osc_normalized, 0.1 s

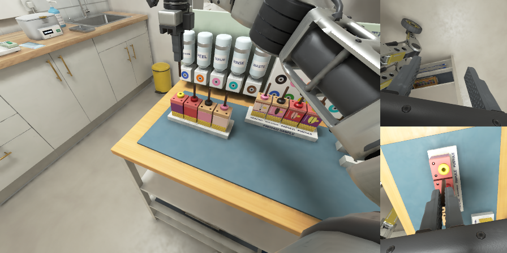R 598 -165 255, 0 0 -100, 74 -67 0, 7. L 201 418 254, 0 0 -100, 95 33 0, 64. Base. Head -20 45. Camera 116 -28 445, 67 -24 -71, -34 -94 0

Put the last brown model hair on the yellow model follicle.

[0.000, -0.001, -0.050, 0.000, 0.000, 0.000, 1.00, 0.000, 0.000, 0.000, 0.000, 0.000, 0.000, -0.17, 0.000, 0.000, 0.000, 0.000, 0.000]
